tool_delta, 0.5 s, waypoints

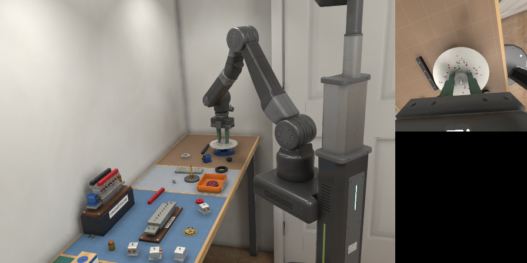R 85 623 1749, 0 100 0, 85 0 -52, 31. Camera 688, -2 31 95, 100 7 0

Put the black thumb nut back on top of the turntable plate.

R499500497500500500510
